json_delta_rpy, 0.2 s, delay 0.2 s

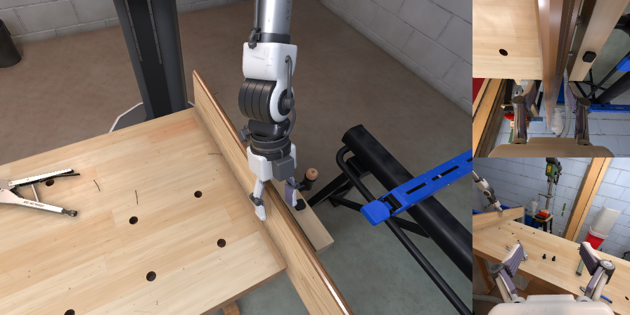R 604 -350 1149, 60 79 -7, 78 -57 25, 96. L 641 543 893, 33 25 -91, -59 81 0, 56. Camera 905 483 1388, -59 -6 -80, -16 99 5

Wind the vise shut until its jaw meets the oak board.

{"left": {"position": {"x": -4.0, "y": 5.2, "z": 24.8}, "rotation": {"roll": -0.5, "pitch": -1.0, "yaw": -2.5}}}
